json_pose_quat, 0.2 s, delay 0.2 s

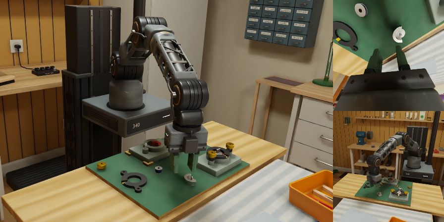R 590 -261 75, -1 0 -100, 54 84 0, 36. Base. Camera 1051 -854 482, -63 70 -33, 73 68 6
{"arm": {"position": [0.590, -0.261, 0.075], "rotation": [0.004, -0.280, -0.960, 0.000], "gripper": 0.036}, "base": [0.000, 0.000, 0.000]}

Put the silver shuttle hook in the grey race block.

{"arm": {"position": [0.589, -0.234, 0.059], "rotation": [0.003, -0.269, -0.963, 0.001]}}
